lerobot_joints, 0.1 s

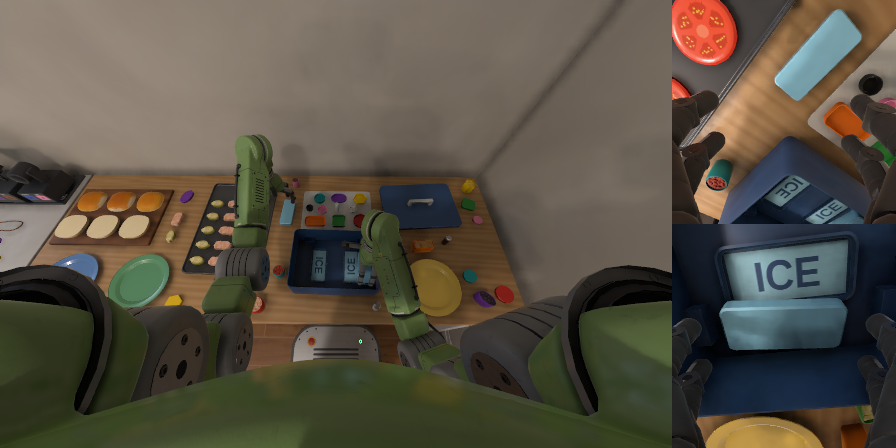R joints -17 -13 14 112 120 149 143, 365 -105 68, 0 2 -100, 99 -11 -1, 125, tips 18 -71 147, 18 70 147, -18 70 147, -18 -70 147. L joints 2 8 44 58 125 141 -111, 558 217 137, 0 0 -100, 59 -81 0, 99, tips 18 58 147, 18 -57 147, -18 -57 147, -18 57 147. Torso joints 737. Base. Head 0 60. Camera 99 1 806, 49 0 -87, 0 -100 0
{"right_j1.pos": -17.3, "right_j2.pos": -12.8, "right_j3.pos": 14.4, "right_j4.pos": 111.9, "right_j5.pos": 119.9, "right_j6.pos": 149.2, "right_j7.pos": 143.1, "right_grip.pos": 99, "right_thumb_x.pos": 18.4, "right_thumb_y.pos": -70.6, "right_thumb_z.pos": 146.7, "right_index_x.pos": 18.4, "right_index_y.pos": 70.3, "right_index_z.pos": 146.8, "right_middle_x.pos": -18.4, "right_middle_y.pos": 70.3, "right_middle_z.pos": 146.8, "right_ring_x.pos": -18.4, "right_ring_y.pos": -70.4, "right_ring_z.pos": 146.7, "left_j1.pos": 2.3, "left_j2.pos": 7.8, "left_j3.pos": 43.7, "left_j4.pos": 58.2, "left_j5.pos": 125.1, "left_j6.pos": 141.4, "left_j7.pos": -110.9, "left_grip.pos": 79, "left_thumb_x.pos": 18.4, "left_thumb_y.pos": 57.8, "left_thumb_z.pos": 146.6, "left_index_x.pos": 18.4, "left_index_y.pos": -57.3, "left_index_z.pos": 146.6, "left_middle_x.pos": -18.4, "left_middle_y.pos": -57.3, "left_middle_z.pos": 146.6, "left_ring_x.pos": -18.4, "left_ring_y.pos": 57.3, "left_ring_z.pos": 146.6, "t1.pos": 736.8, "forward.pos": 0.0, "left.pos": 0.0, "turn_left.pos": 0.0, "pan.pos": 0.1, "tilt.pos": 60.3}

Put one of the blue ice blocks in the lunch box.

{"right_j1.pos": -16.6, "right_j2.pos": -11.2, "right_j3.pos": 9.4, "right_j4.pos": 111.9, "right_j5.pos": 127.6, "right_j6.pos": 140.4, "right_j7.pos": 149.5, "right_grip.pos": 99, "right_thumb_x.pos": 18.4, "right_thumb_y.pos": -70.5, "right_thumb_z.pos": 146.8, "right_index_x.pos": 18.4, "right_index_y.pos": 70.2, "right_index_z.pos": 146.9, "right_middle_x.pos": -18.4, "right_middle_y.pos": 70.2, "right_middle_z.pos": 146.9, "right_ring_x.pos": -18.4, "right_ring_y.pos": -70.3, "right_ring_z.pos": 146.8, "left_j1.pos": 2.3, "left_j2.pos": 7.8, "left_j3.pos": 43.7, "left_j4.pos": 58.2, "left_j5.pos": 125.1, "left_j6.pos": 141.4, "left_j7.pos": -111.0, "left_grip.pos": 79, "left_thumb_x.pos": 18.4, "left_thumb_y.pos": 58.2, "left_thumb_z.pos": 146.8, "left_index_x.pos": 18.4, "left_index_y.pos": -57.3, "left_index_z.pos": 146.5, "left_middle_x.pos": -18.4, "left_middle_y.pos": -57.3, "left_middle_z.pos": 146.5, "left_ring_x.pos": -18.4, "left_ring_y.pos": 57.3, "left_ring_z.pos": 146.5, "t1.pos": 736.9, "forward.pos": 0.0, "left.pos": 0.0, "turn_left.pos": 0.0, "pan.pos": 0.1, "tilt.pos": 60.3}
